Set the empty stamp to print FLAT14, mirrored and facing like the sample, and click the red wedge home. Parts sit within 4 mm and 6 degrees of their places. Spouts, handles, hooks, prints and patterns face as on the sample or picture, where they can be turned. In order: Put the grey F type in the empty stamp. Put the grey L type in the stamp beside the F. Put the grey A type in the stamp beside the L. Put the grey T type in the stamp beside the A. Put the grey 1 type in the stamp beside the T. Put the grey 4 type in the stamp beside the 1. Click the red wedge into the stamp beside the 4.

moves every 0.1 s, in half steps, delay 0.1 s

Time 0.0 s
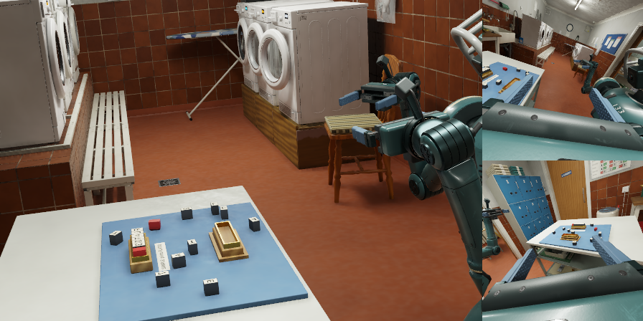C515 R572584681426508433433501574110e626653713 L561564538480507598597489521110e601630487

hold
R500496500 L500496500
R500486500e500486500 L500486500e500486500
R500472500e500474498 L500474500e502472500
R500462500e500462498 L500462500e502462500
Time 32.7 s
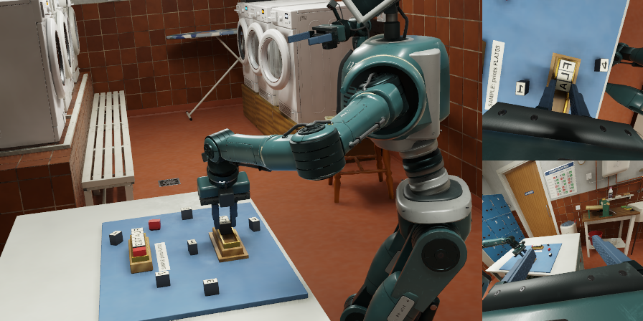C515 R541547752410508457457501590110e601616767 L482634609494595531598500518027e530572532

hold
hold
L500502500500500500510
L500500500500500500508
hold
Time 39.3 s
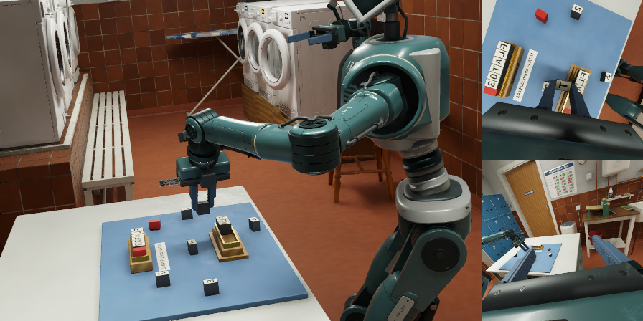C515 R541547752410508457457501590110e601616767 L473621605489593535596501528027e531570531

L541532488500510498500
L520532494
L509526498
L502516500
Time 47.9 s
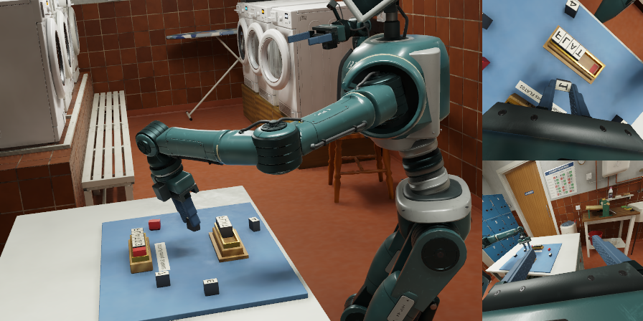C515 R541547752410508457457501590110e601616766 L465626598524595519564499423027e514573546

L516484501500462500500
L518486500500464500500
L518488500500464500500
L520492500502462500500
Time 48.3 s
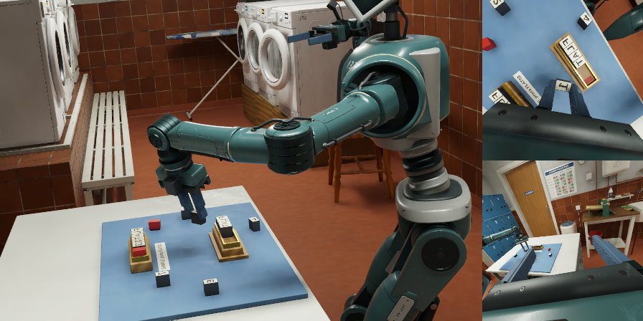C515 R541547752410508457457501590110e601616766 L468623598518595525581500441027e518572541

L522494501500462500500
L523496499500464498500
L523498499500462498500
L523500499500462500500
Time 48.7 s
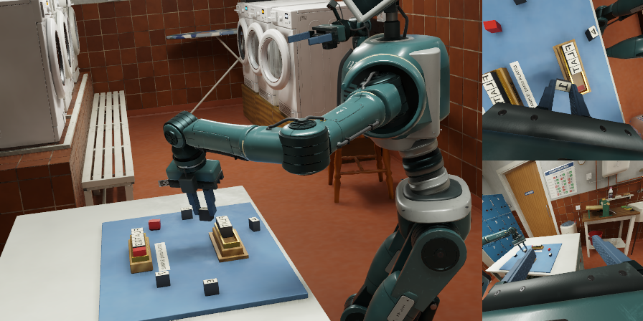C515 R541547752410508457457501590110e601616766 L473622598511595529594500467027e525571536

L522502501500464500500
L522504501500464500500
L522504501500462500500
L523504499500464500500
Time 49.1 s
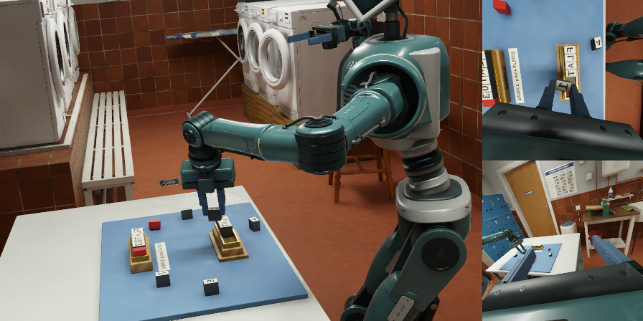C515 R541547752410508457457501590110e601616766 L478622598500595531600500498027e533569530

L523506499500466500500
L520514500500474498500
L516524499500484498500
L513526499500492500500
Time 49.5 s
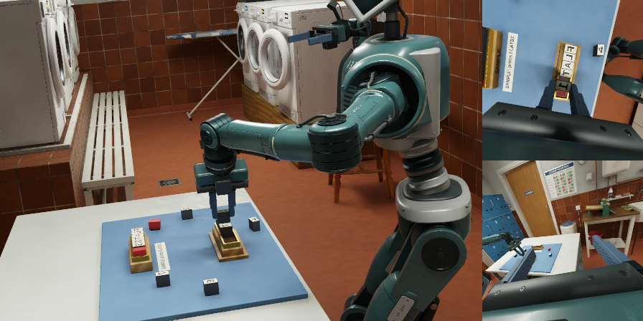C515 R541547752410508457457501590110e601616766 L483625598495595531599500517027e537569528

L506520499
L502516500
L500512500
L498506500
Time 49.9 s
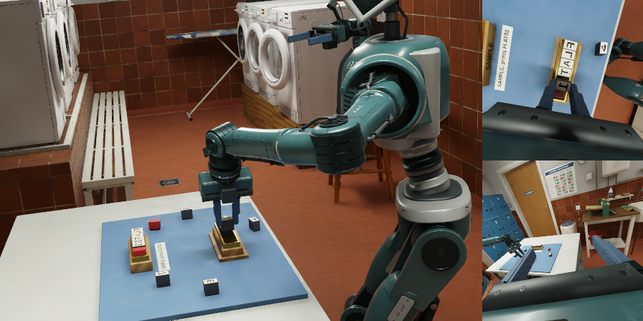C515 R541547752410508457457501590110e601616766 L484629598494595530598500519027e539569527

hold
L500502500
hold
hold
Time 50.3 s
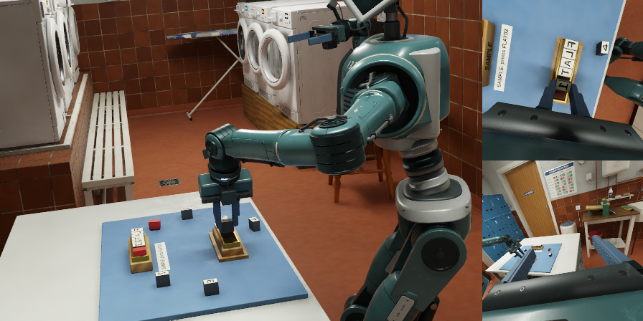C515 R541547752410508457457501590110e601616766 L484630598494595530598500519027e539569527

hold
L501500504
L501500506
L501504506
L500508502
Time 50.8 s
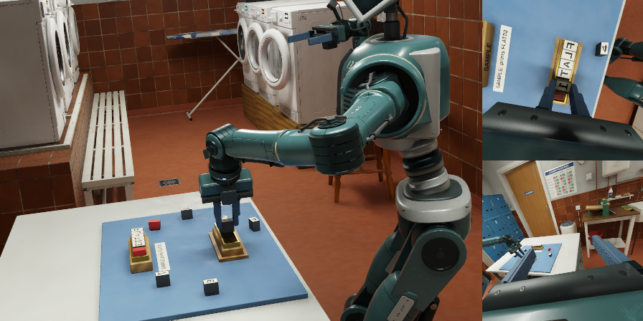C515 R541547752410508457457501590110e601616766 L484630599494595530598500519027e538569527

L500510500
L500510500
L500512500
L500512502
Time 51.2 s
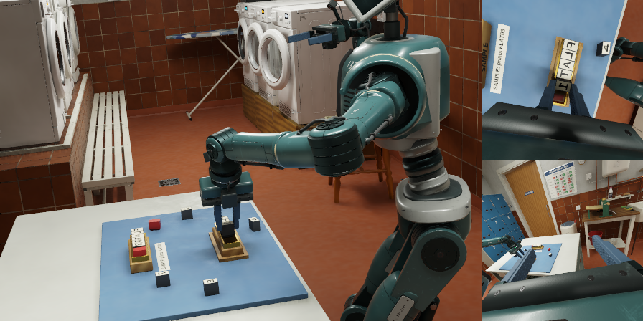C515 R541547752410508457457501590110e601616766 L484632599494595530598500519027e538570528

L499512504
L499510506
L499510504
L500508502
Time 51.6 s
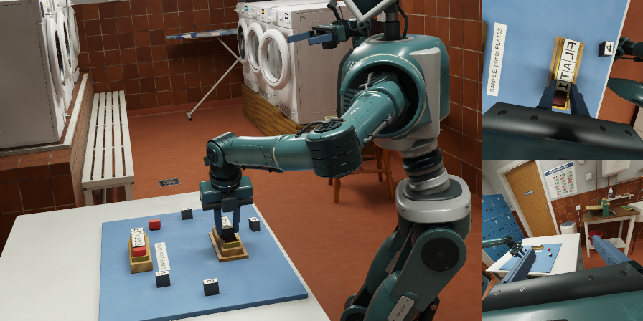C515 R541547752410508457457501590110e601616766 L484634600494595530598500519027e537571528

L500506500
hold
hold
L500502500500500500510
L500500500500500500508
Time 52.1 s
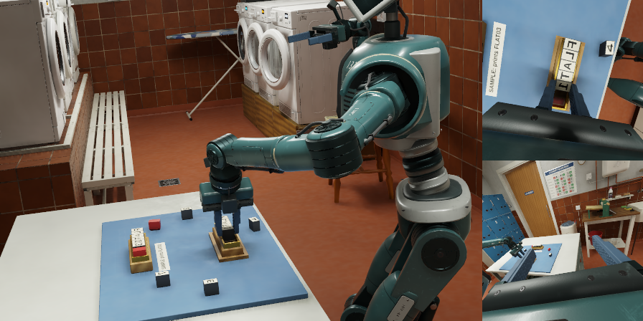C515 R541547752410508457457501590110e601616766 L484635600494595531598500519027e537571528

L500498500
L500496500500500500511
L500488500
L502478500500498500500
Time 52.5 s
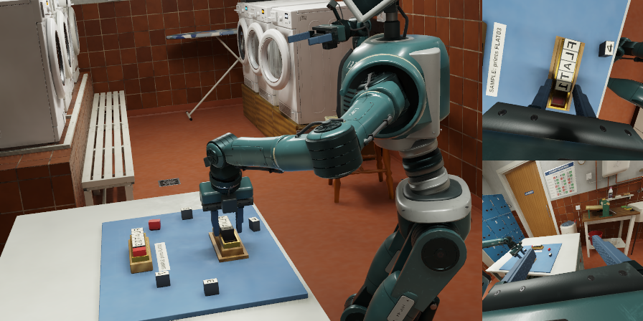C515 R541547752410508457457501590110e601616766 L484634600494595531598500519045e537571528

L505470505500494500500
L506466511500488500500
L509474516500478500500
L512486519498468500500
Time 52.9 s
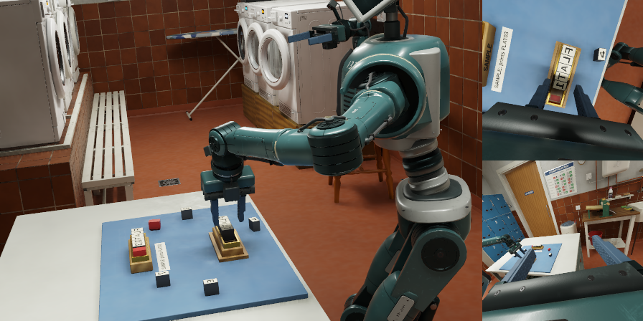C515 R541547752410508457457501590110e601616766 L485628602492595530597500525046e537570528

L512492521498464500500
L512494523500464500500
L514494521500462500500
L514496521500462498500e487496505
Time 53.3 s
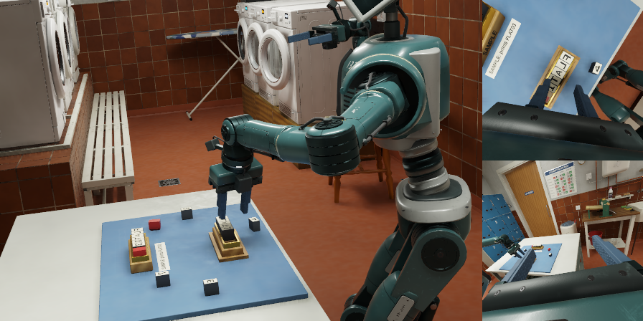C515 R541547752410508457457501590110e601616766 L487626606484595526586501550046e537570528

L514498521500462498500
L512498521500462500500
L514500521500462500500
L514500521500460500500
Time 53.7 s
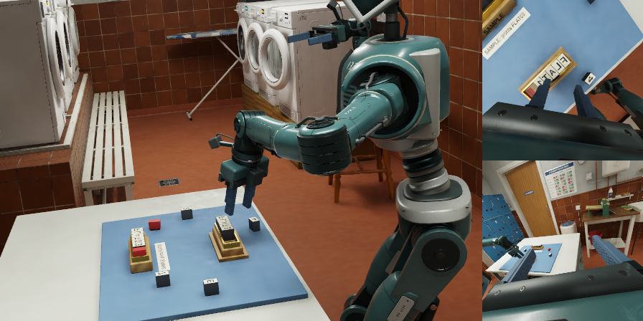C515 R541547752410508457457501590110e601616767 L491625611477595520566500575046e532570531

L514502521498460500500
L514502521498462498500
L514502521500462498500
L512500521500462500500
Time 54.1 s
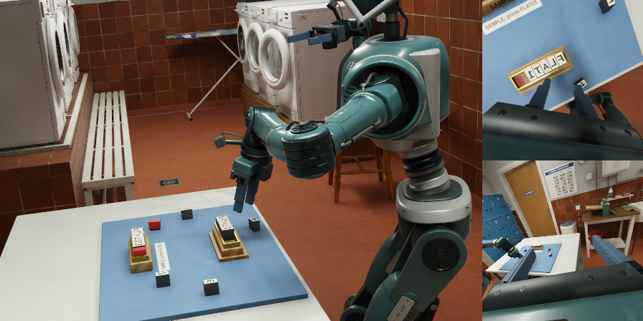C515 R541547752410508457457501590110e601616767 L493626616473595513545500590046e527572535

L512502521500462500500
L512504521500462500500
L514504521500462500500
L514506521500462500500
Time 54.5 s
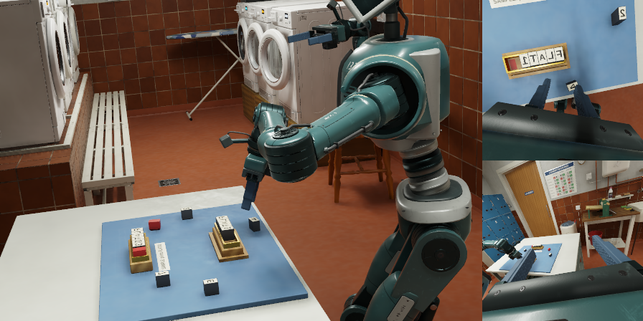C515 R541547752410508457457501590110e601616767 L496626620470595505517500598046e519576542

L512508521500462498500
L512510521500462498500
L510512519500462500500e473516543
L511516517500464500500e477516540
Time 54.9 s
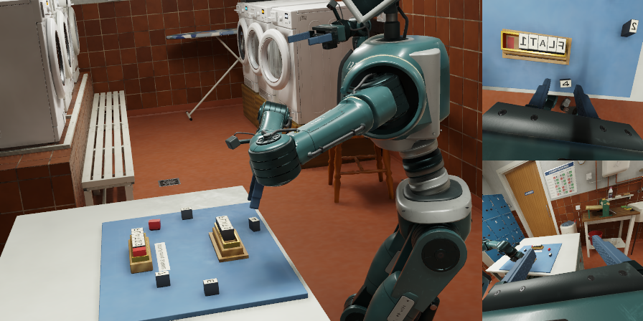C515 R541547752410508457457501590110e601616767 L499628625471596497489500599046e512580551

L510522512500468500500e483516531
L506524509500476500500
L503524507500486500500
L502522502
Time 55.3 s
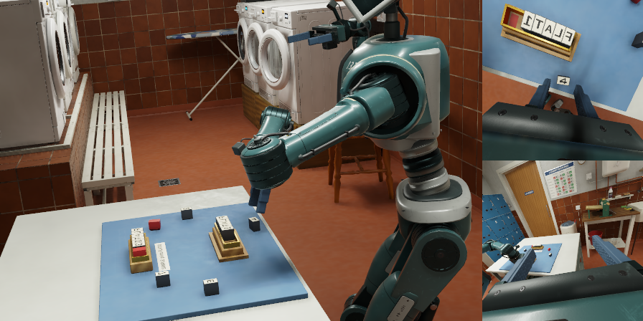C515 R541547752410508457457501590110e601616767 L501633628472596490468500595046e508583558

hold
hold
L500500502
hold
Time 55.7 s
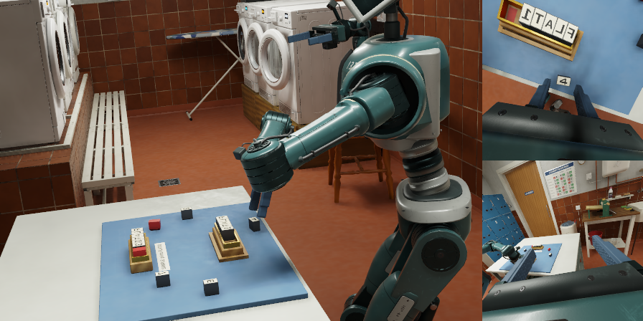C515 R541547752410508457457501590110e601616767 L501635628472595490467500594046e508585558

L500500500
hold
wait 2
L498512500500498498495
L494524499500496498500
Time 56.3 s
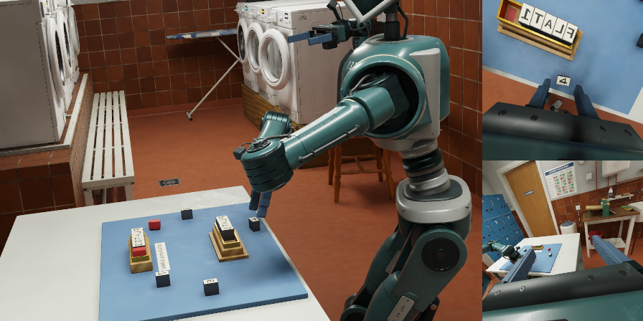C515 R541547752410508457457501590110e601616767 L501635628472596490467500594046e508585558

L492526498500496500500
L494522499
L498512500
hold
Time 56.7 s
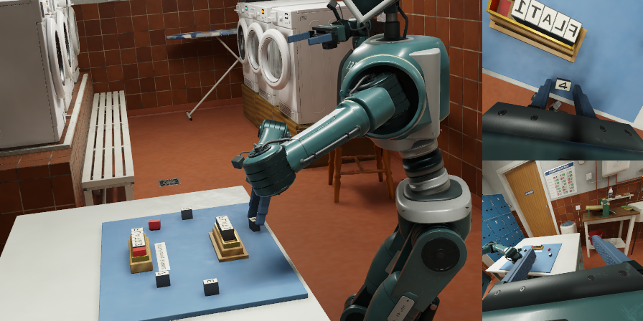C515 R541547752410508457457501590110e601616767 L499640627473596490465500594041e509587558

hold
L500500500500500500460
hold
hold
hold
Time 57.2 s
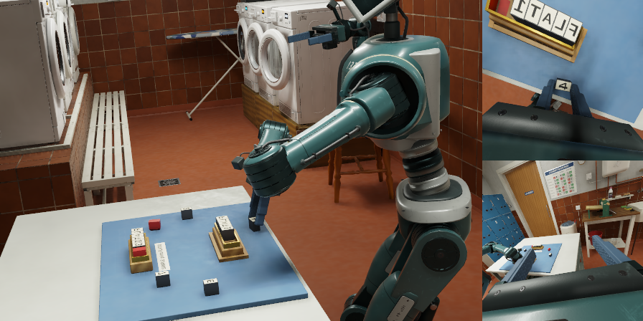C515 R541547752410508457457501590110e601616767 L499640627473596490465500594028e509587558

L500498500
L500490500
L500476500
L498458498500506500500
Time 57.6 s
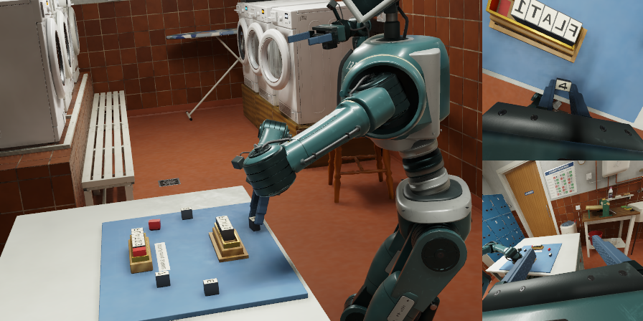C515 R541547752410508457457501590110e601616767 L499640627473596490465500594027e509587558

L497448495500514500500
L495454493500524500500
L496466491500532500500
L495474487500536500500
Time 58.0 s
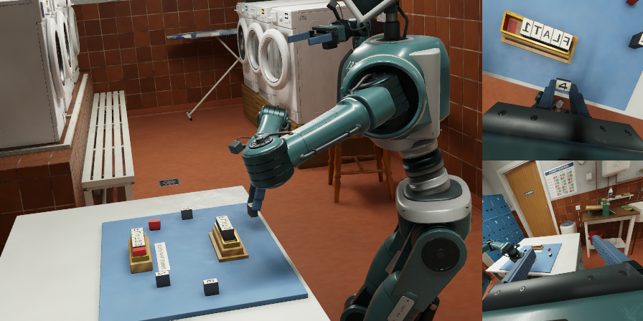C515 R541547752410508457457501590110e601616767 L499630626472596493475500597027e509582556

L495476485500538500500
L492480482500536500500
L492484480500536500500
L490486480500536500500
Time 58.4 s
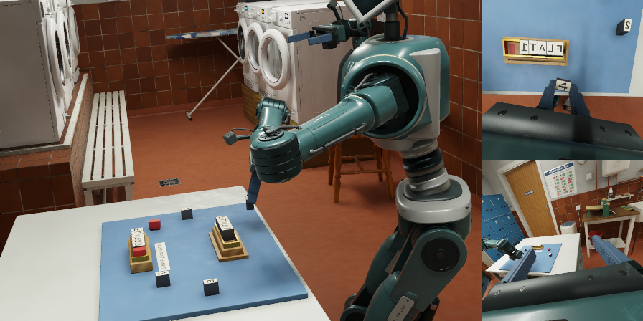C515 R541547752410508457457501590110e601616767 L497625623471596501502500600027e513577548

L490486478500536500500
L489490475500536500500
L489492475500538500500
L489494475500538500500
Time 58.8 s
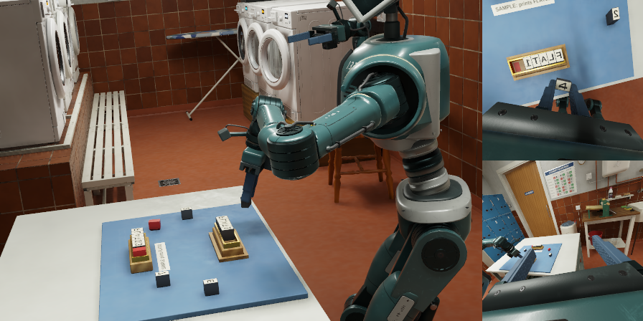C515 R541547752410508457457501590110e601616767 L495622618472596508529500596027e521574539

L489496473500538500500
L489498473500536500500
L489498473500536500500
L487500475500538500500
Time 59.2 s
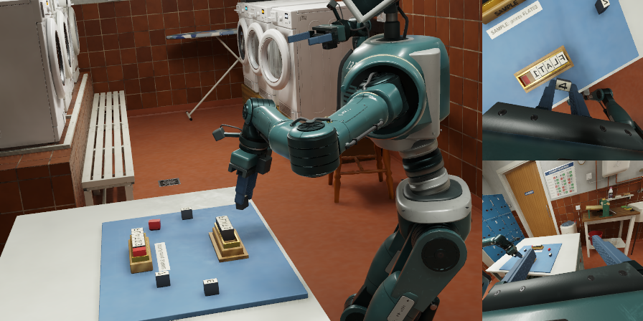C515 R541547752410508457457501590110e601616767 L493621613476596516555500584027e530571532

L489500475500538500500
L489500475500536500500
L489502475500536502500
L489502473500538500500
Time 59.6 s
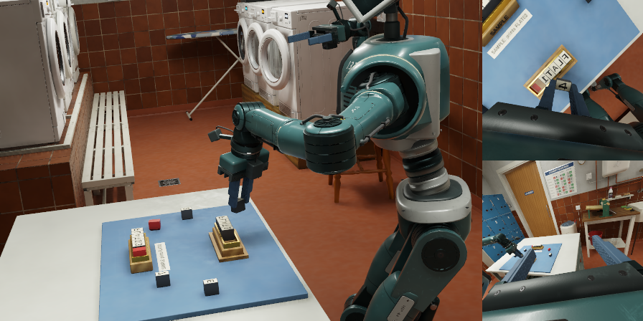C515 R541547752410508457457501590110e601616767 L490621607481596522576500565027e536569528

L489502473500538500500
L489504475500536500500
L487506475500536500500
L487506475500534500500
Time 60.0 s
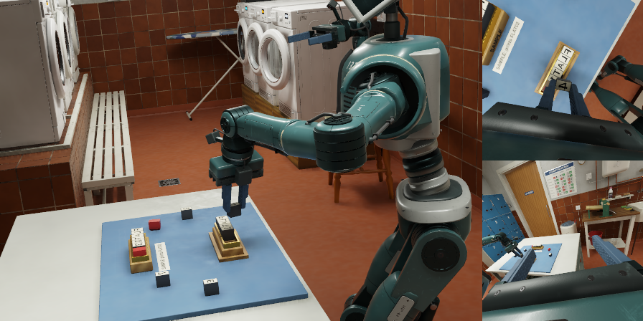C515 R541547752410508457457501590110e601616767 L488621601488596526591500542027e540568526

L489510473500530500500
L491518476500520500500
L492526480500512500500
L494526489
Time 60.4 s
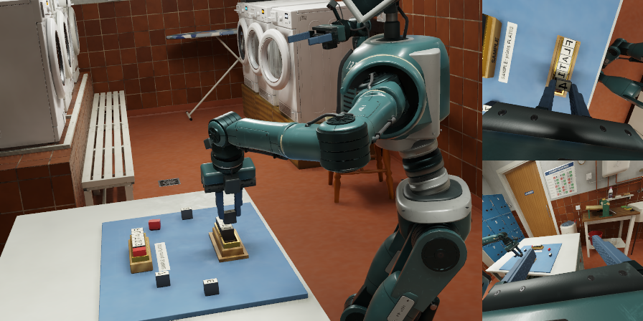C515 R541547752410508457457501590110e601616767 L485624596494596529598500521027e541568526

L499520496
L500512500
L500506500
L500504500
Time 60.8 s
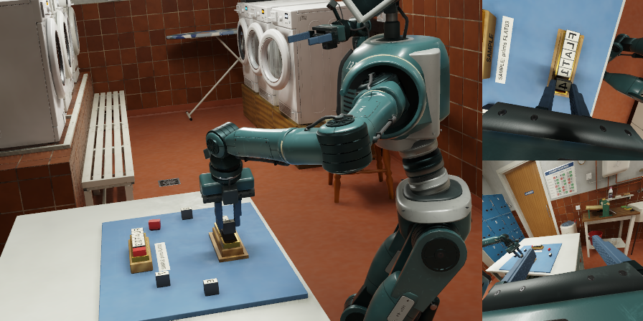C515 R541547752410508457457501590110e601616767 L485628594495596529598500519027e541569526

hold
hold
L500500500
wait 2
L500504502
L499508504500502500500
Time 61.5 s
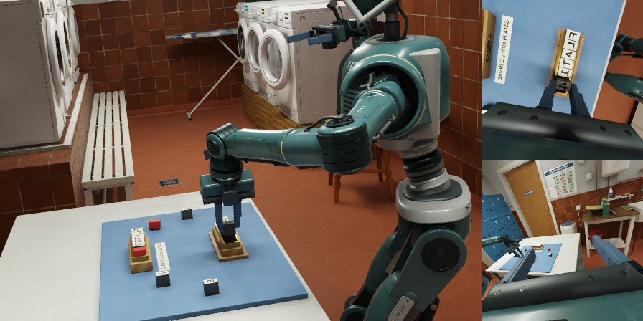C515 R541547752410508457457501590110e601616767 L485629594495596529598500519027e541569526

L500510502
L500512500
L500512500
L500512502
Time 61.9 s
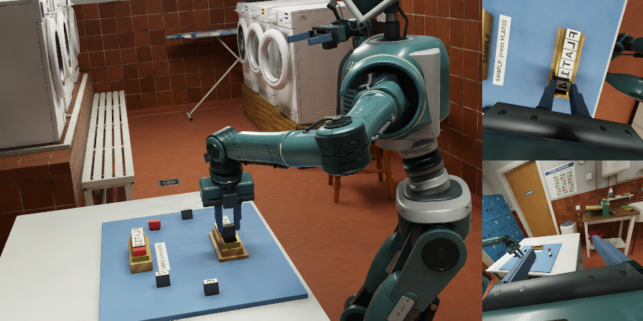C515 R541547752410508457457501590110e601616767 L485631594495596529598500518027e541569526

L499512506
L498510508
L499510504e496498501
L500508502e498494500
